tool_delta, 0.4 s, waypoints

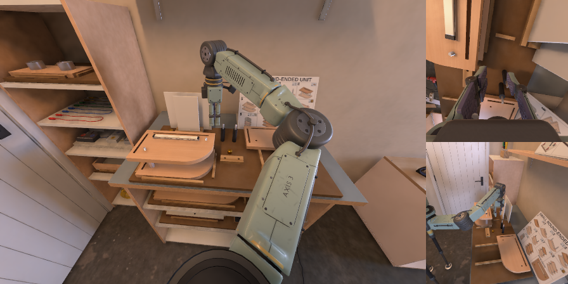R 3 320 540, 0 100 0, -11 0 99, 40. Base. Head 5 40. Camera 489, 0 64 77, 100 0 0

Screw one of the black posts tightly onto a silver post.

R451530523500500492500 B500500500
